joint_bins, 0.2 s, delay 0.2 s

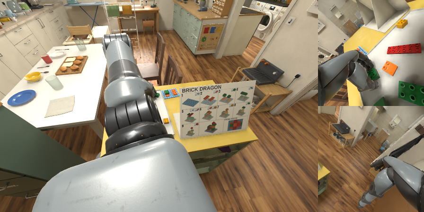R joints 86 42 -40 80 -122 99 -135, 617 -34 1320, 0 0 -100, 100 0 0, 96, tips 17 -13 122, 29 106 123, 6 107 125, -18 107 121. L joints 11 102 -103 69 45 57 38, 210 707 888, -1 -1 -100, -94 33 1, 43, tips 17 -17 123, 26 -76 125, 6 -76 125, -13 -40 66. Torso joints 758. Base. Head 71 49. Camera 76 74 1510, 21 62 -75, 95 -33 0

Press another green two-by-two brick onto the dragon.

128 128 128 128 128 128 128 255 128 128 128 128 128 128 128 128 128 128 128 128 128 128 128 128 128 128 128 67 128 119 128 127 137 128 128 138 128 128 128 128 128 128 128 128 128 128
